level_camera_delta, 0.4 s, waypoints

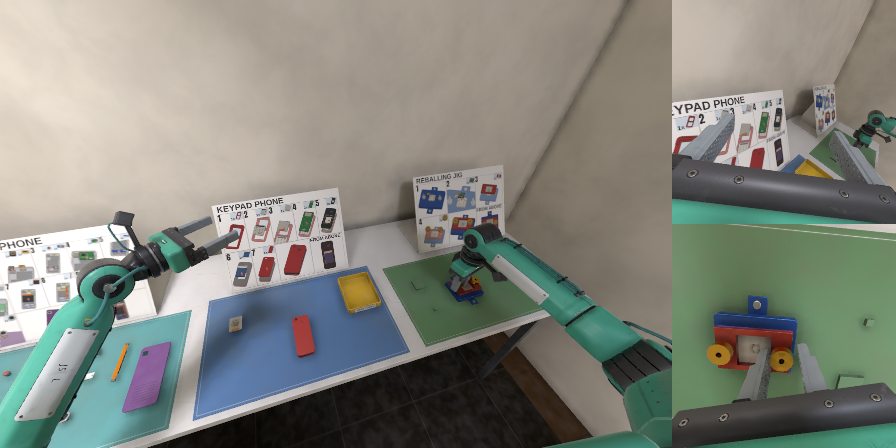R 405 658 501, 1 100 0, -86 1 -52, 31. L -271 358 430, 63 7 77, 78 -14 -62, 110. Base. Camera 1526, 0 63 78, 100 0 0

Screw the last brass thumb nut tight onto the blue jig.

R499500501499390500499 L500500500500500500500 B500500500
